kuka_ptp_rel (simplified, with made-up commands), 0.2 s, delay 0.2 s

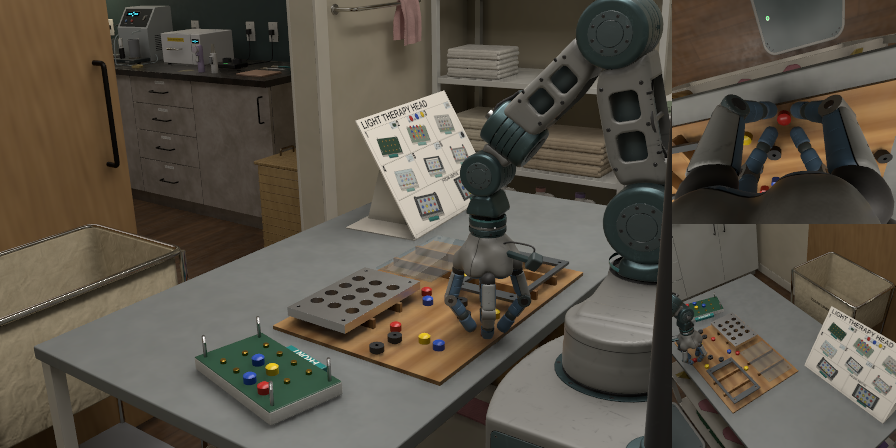R joints 83 -88 6 141 0 34 -26, 330 -141 32, 0 0 -100, 85 52 0, 33, tips 0 -26 157, 26 0 157, 0 26 158, -26 0 157. Torso joints 583. Base. Camera -276 959 634, 61 -73 -32, -78 -63 -5

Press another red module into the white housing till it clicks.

GRIP(18.5)
SET_thumb({thumb_x 0.0, thumb_y 3.9, thumb_z 0.0})
SET_index({index_x -3.1, index_y 0.0, index_z 0.1})
SET_middle({middle_x 0.0, middle_y -3.2, middle_z 0.1})
SET_ring({ring_x 3.1, ring_y 0.0, ring_z 0.0})
